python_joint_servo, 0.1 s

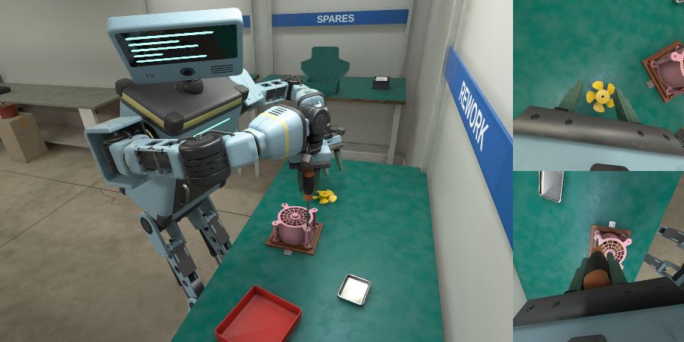R joints 123 7 -92 84 -78 91 131, 472 30 233, -2 0 -100, -81 -58 2, 31. L joints 60 86 -49 132 -110 57 21, 419 339 124, 43 -23 -87, -46 -89 0, 55. Torso joints 450. Base. Camera 853 -707 751, -53 69 -49, 81 58 -6
right.servo_j([2.140, 0.121, -1.599, 1.459, -1.355, 1.590, 2.287])
right.gripper.move(0.031)
left.servo_j([1.039, 1.496, -0.852, 2.303, -1.916, 0.993, 0.369])
left.gripper.move(0.055)
torso.move(0.450)
base.move(0.000, 0.000, 0.000)

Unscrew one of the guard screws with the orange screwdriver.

right.servo_j([2.123, 0.119, -1.602, 1.460, -1.367, 1.587, 2.209])
right.gripper.move(0.000)
left.servo_j([1.039, 1.496, -0.852, 2.302, -1.916, 0.993, 0.368])
